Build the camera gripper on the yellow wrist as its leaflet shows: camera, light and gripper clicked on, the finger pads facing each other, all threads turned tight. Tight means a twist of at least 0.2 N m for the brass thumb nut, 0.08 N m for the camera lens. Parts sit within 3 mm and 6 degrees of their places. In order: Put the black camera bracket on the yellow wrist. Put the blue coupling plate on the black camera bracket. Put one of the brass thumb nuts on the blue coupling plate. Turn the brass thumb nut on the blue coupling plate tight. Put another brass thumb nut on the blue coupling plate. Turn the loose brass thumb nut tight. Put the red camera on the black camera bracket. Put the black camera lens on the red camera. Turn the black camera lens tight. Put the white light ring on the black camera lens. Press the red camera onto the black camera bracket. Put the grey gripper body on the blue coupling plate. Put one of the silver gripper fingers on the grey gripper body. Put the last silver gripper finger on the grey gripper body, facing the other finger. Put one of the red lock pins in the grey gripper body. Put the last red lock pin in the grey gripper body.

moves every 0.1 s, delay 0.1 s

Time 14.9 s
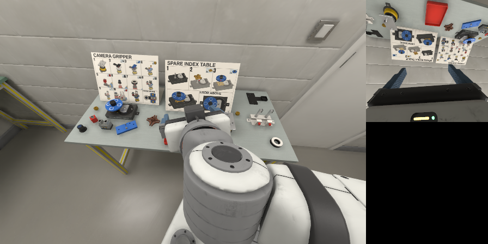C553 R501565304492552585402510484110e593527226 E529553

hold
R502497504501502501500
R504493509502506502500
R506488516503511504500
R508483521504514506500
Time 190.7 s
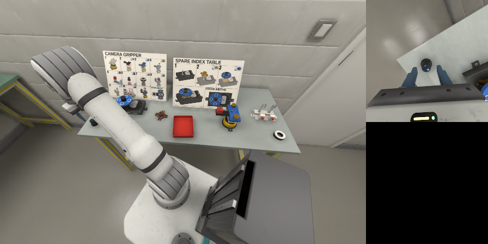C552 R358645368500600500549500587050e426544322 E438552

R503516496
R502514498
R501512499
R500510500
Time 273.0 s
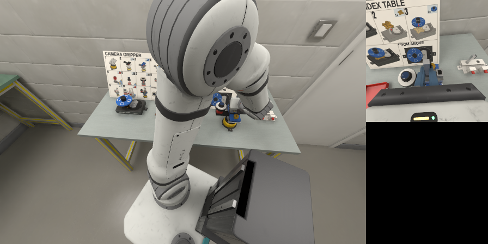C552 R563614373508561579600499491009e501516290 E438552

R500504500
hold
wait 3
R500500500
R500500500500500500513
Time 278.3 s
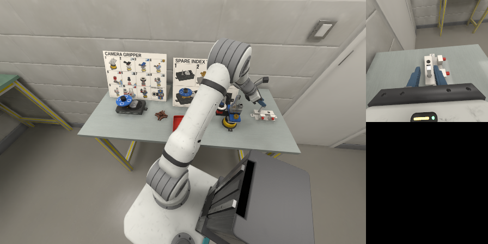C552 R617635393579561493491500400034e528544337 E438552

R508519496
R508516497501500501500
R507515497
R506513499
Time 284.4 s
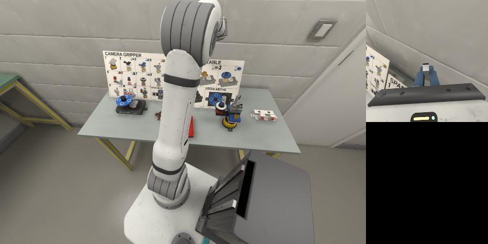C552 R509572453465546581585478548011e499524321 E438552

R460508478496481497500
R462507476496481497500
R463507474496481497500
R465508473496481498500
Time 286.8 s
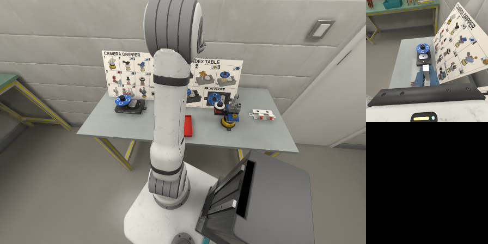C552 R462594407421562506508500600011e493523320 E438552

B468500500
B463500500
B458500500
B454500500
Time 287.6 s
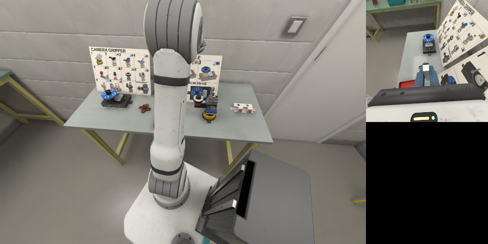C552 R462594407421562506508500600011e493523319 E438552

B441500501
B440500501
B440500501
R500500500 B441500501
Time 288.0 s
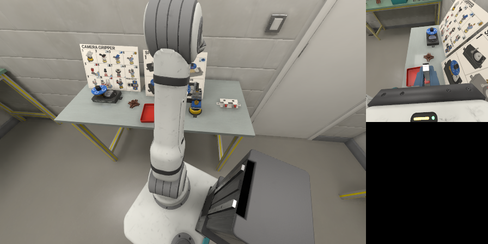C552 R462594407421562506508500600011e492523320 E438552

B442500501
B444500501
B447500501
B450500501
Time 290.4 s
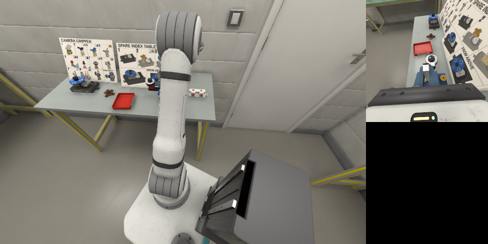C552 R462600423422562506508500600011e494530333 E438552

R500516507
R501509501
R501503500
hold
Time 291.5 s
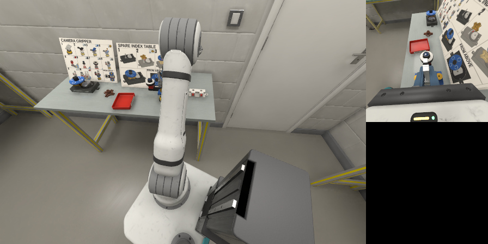C552 R462607426423564507509500600011e495533338 E438552

R498506499500500493500
hold
R499501499500500498500
R500500500
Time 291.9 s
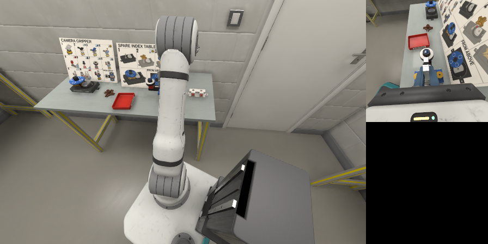C552 R462608426428569507509499600011e493533337 E438552

hold
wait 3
R501500500
R501501500
R501503500
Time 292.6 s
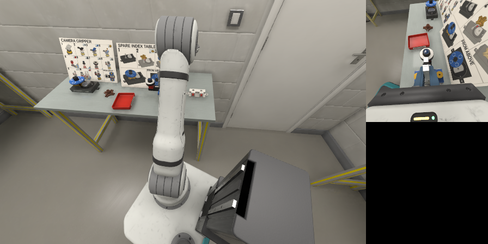C552 R462608426428569507509499600011e493532337 E438552

R500504500
R500505500
R500505500
R500506500
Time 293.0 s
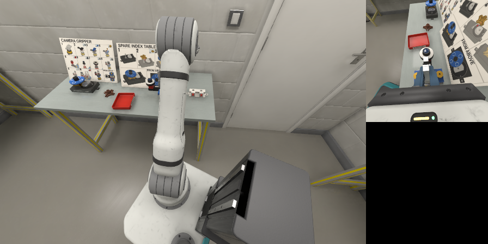C552 R462609426428569507509499600011e493533338 E438552

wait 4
R500504500
R500501500
R500499500
R500497500
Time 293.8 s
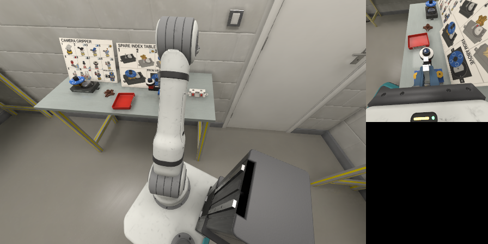C552 R462609426428569507509499600011e493533338 E438552

hold
hold
hold
hold
hold
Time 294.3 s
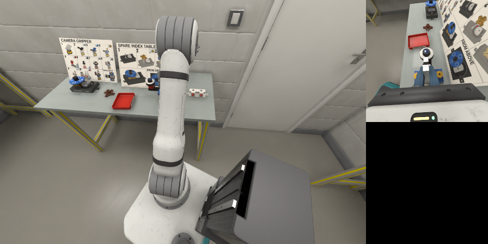C552 R462609426428569507509499600011e493533337 E438552

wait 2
R499500500
R498501500
R499502500
R500504500
R500504500
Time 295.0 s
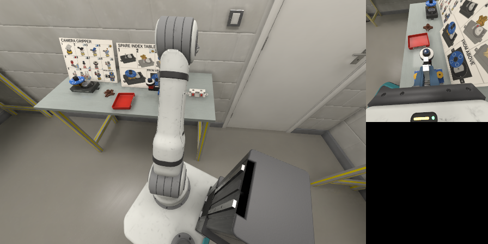C552 R462609426428569507509499600011e493533337 E438552

R500505500
hold
hold
R500505500500500499500
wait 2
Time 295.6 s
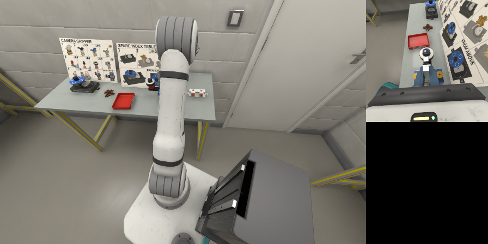C552 R461609426428569508509498600011e493533338 E438552

R500503500
R500501500
R500499500
R500497500
hold
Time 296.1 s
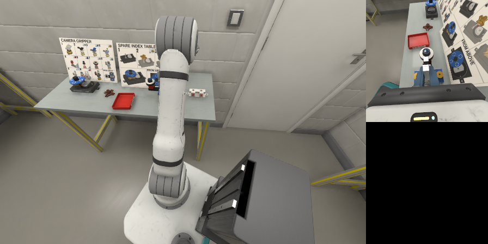C552 R462609426429570507509498600011e493532337 E438552

R500498500
hold
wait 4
R501500500
R502501500
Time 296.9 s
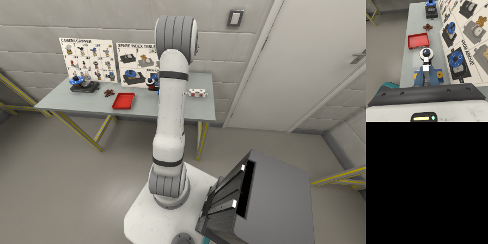C552 R462609426429570507509498600011e493532337 E438552

R502503500
R501504500
R500504500
R500505501
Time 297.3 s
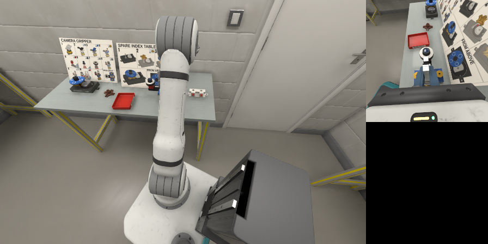C552 R462609426429570507509498600011e493533337 E438552

hold
hold
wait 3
R500503500
R500501500
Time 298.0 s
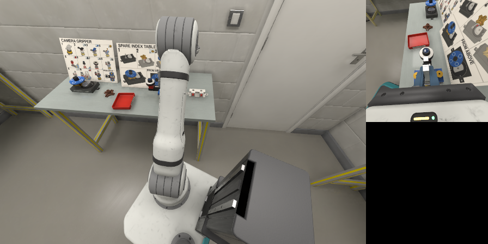C552 R462609426428570507509498600011e493533338 E438552

R500499500
R500497500
hold
hold
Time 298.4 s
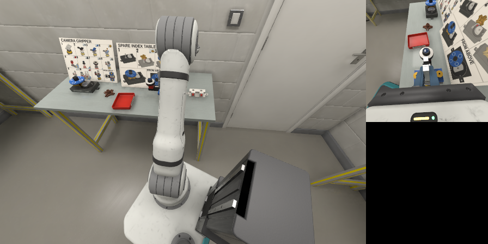C552 R462609426429570507509499600011e493532337 E438552

hold
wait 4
R499500500
R498501499
R498502499
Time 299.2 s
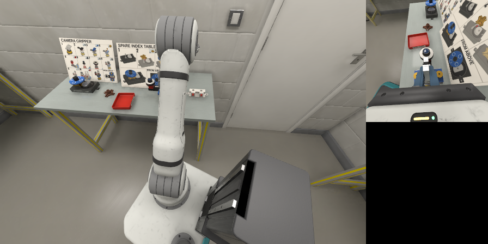C552 R462609426429570507509498600011e493532337 E438552

R500503500
R500504500
R500505500
hold
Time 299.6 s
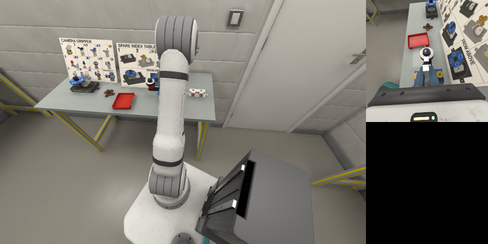C552 R462609426429570508509498600011e493532337 E438552

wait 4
R500503500
R500501500
R500499500
R500497500
hold
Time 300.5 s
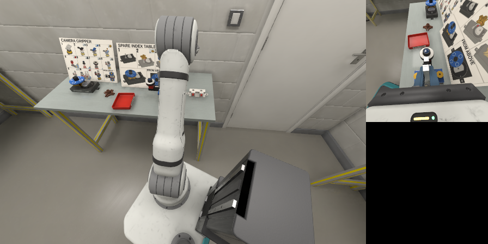C552 R462609426429570507509498600011e493532337 E438552

R500498500
hold
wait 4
R500500501
R501501502
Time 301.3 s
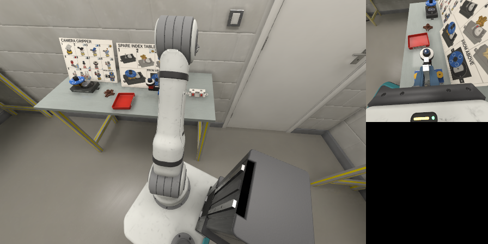C552 R462609426429570507509498600011e493532337 E438552

R501503501
R500504500
R500504500
R500505500
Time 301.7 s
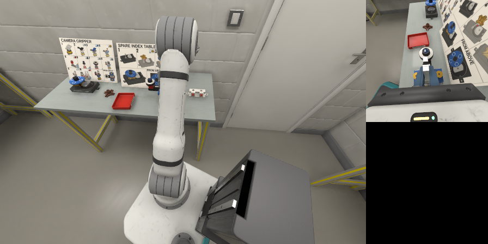C552 R462609426429570508509498600011e493533338 E438552

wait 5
R500503500
R500501500
R500499500
R500497500
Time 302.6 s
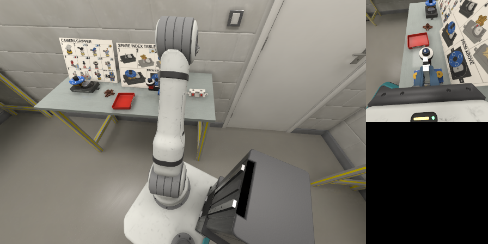C552 R462609426429570507509498600011e493533338 E438552

hold
R500498500
hold
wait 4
R498501500
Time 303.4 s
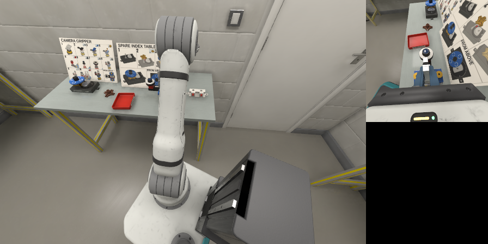C552 R462609426429570507509498600011e493532337 E438552

R497501499
R497503499
R499504500
R499505500
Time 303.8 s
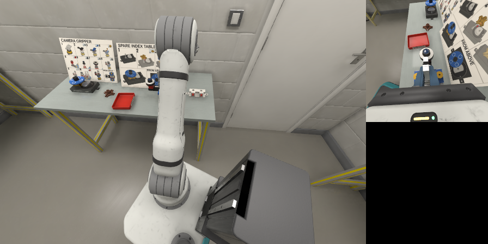C552 R461609426429570508509498600011e492532337 E438552

R499505500
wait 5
R499503500
R499501500
R499499500
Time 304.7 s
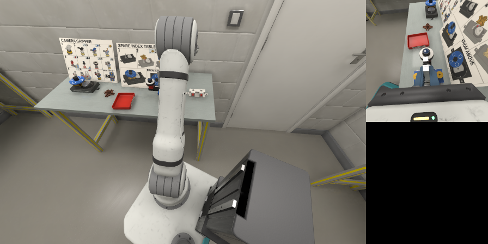C552 R461609426429570508509498600011e492532337 E438552

R499497500
hold
hold
R499497500
hold
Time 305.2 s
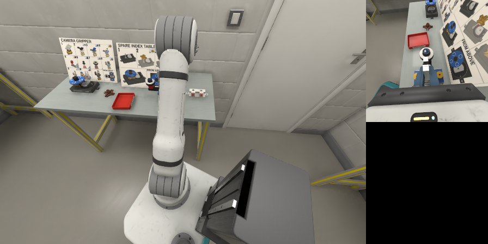C552 R461609426429570507509499600011e492532337 E438552

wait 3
R501496500
R502496500
R503498499
R502504500500501500500
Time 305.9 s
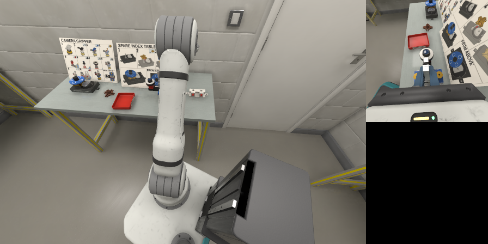C552 R462608426429570508509498600011e493532337 E438552

R500505500
R500505500
hold
hold
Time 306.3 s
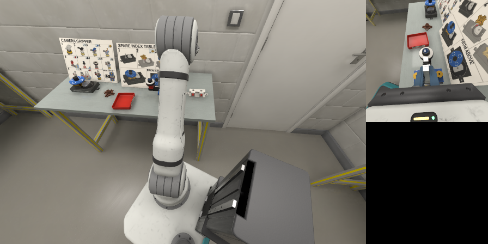C552 R462609426429570508510498600011e493532337 E438552

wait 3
R500501500
R500499500
R500497500
R500495500
R500496500
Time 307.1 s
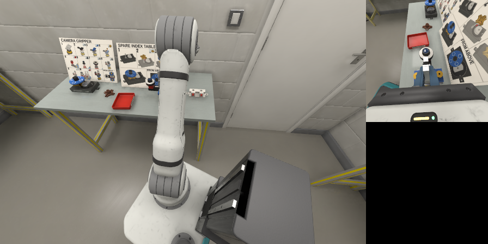C552 R462609426429570508510498600011e493532337 E438552

hold
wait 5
R499501499
R498503499500499500500
R499504499
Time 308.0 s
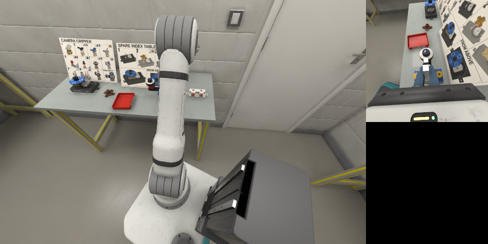C552 R462608426429570508510498600011e493532337 E438552

R500505500
R500505500
R500505500
hold
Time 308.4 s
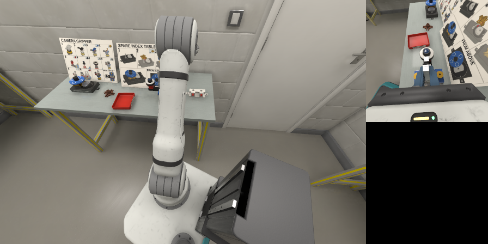C552 R461609426429570508509498600011e493532337 E438552

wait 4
R500503500
R500501500
R500499500
R500497500
hold
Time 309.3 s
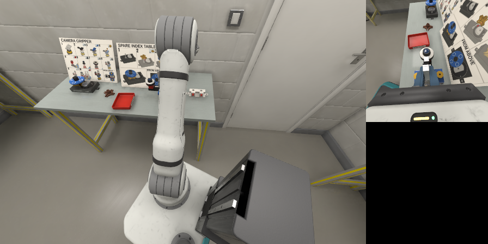C552 R461609426429570507509498600011e493532337 E438552

hold
R500499500
hold
hold
hold
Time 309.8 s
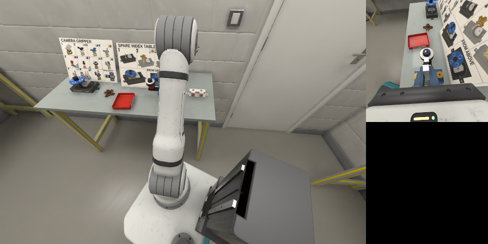C552 R461608426429570507509498600011e492532337 E438552

hold
R501501501
R501502502
R501503501
R501504500
R500504500
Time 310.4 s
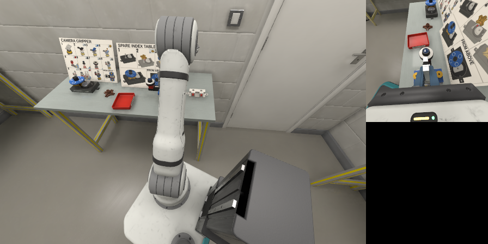C552 R462609426429570507509498600011e493533337 E438552

R500505500
R500506500
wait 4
R500504500
R500501500
R500499500
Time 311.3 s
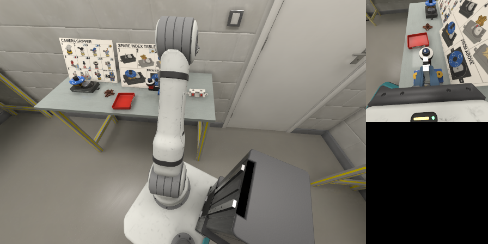C552 R462609426429570508509498600011e493533338 E438552

R500497500500500499500
hold
hold
hold
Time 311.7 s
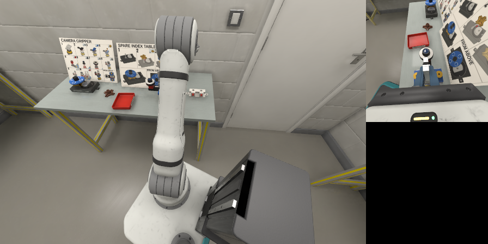C552 R462609426429570508509498600011e493532337 E438552

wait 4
R499500500
R498501500
R498503500
R499504500
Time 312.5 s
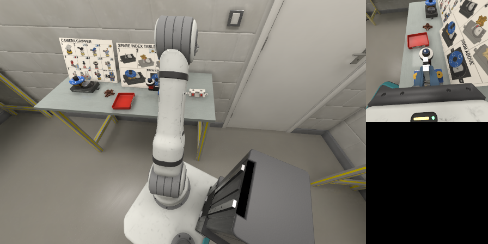C552 R461609426429570508509498600011e492532337 E438552

R500505500
R500505500
hold
R500506501
hold
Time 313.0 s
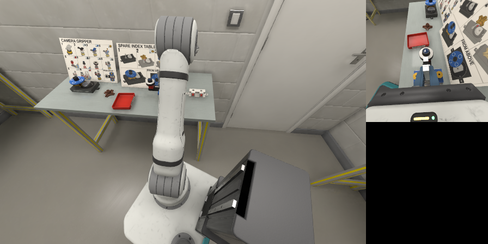C552 R461609426429570508509498600011e492533338 E438552

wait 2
R500503500
R500501500
R500499500
R500497500
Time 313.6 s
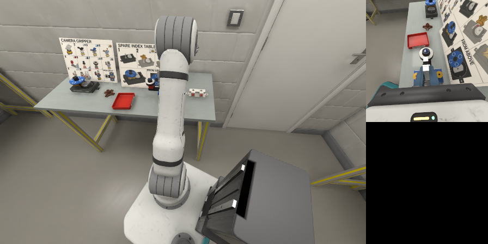C552 R461609426429570508509498600011e492532337 E438552

hold
hold
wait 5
R500500499
R501501498499501500500
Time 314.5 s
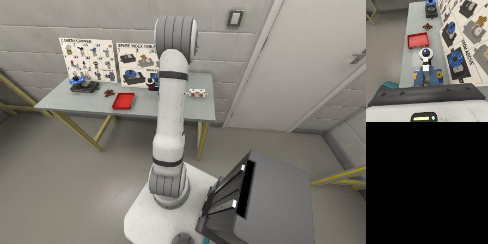C552 R461609426429570508509498600011e492532337 E438552

R501502499
R501504500500500500500
R500505500
R500505500
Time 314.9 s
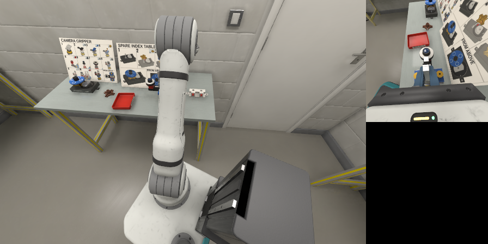C552 R462609426429570508509499600011e493532337 E438552

R500506500
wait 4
R500503500
R500501500
R500499500
